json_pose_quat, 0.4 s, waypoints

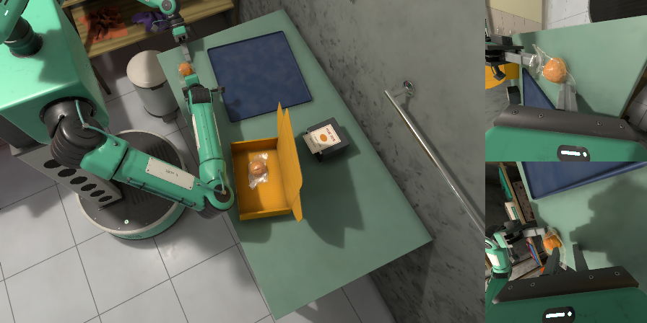R 439 47 30, 5 78 -62, -4 -62 -79, 27. L 472 170 16, -4 -77 -63, 4 63 -77, 0. Base. Camera 305 -747 1187, 15 33 -93, 91 -41 0
{"right": {"position": [0.439, 0.047, 0.030], "rotation": [0.436, -0.899, 0.027, -0.016], "gripper": 0.027}, "left": {"position": [0.472, 0.170, 0.016], "rotation": [0.007, -0.028, -0.903, 0.428], "gripper": 0.000}, "base": [0.000, 0.000, 0.000]}

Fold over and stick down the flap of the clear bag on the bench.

{"right": {"position": [0.442, 0.058, 0.028], "gripper": 0.018}, "left": {"position": [0.472, 0.171, 0.012], "rotation": [0.007, -0.028, -0.907, 0.420]}}
